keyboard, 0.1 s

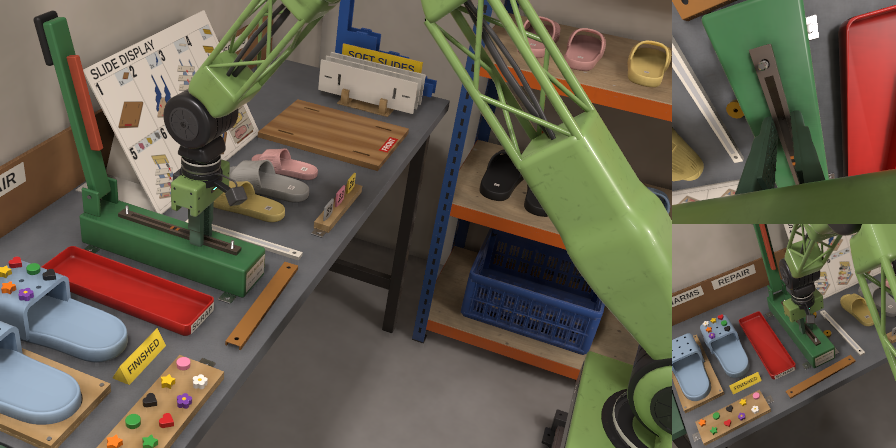R -159 777 1111, 0 100 0, -38 0 -92, 17. Camera 834, 5 54 84, 100 -10 0

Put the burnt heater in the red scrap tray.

> a1 r12 s1 x10
